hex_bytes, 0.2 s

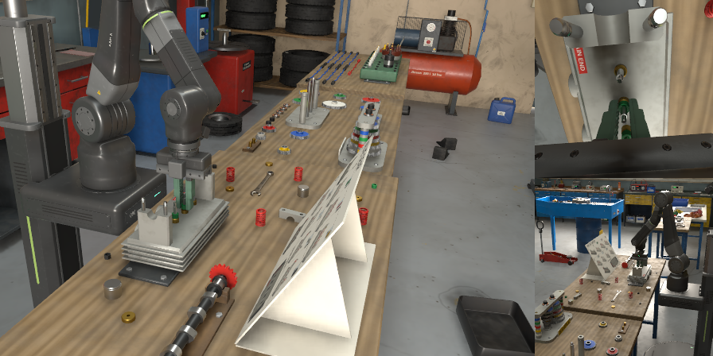R -159 496 989, 0 100 -1, 96 0 -28, 13. Base. Camera 1400, 2 40 92, 100 -5 0

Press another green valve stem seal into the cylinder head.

7FD8067D0800800800FFF800800800
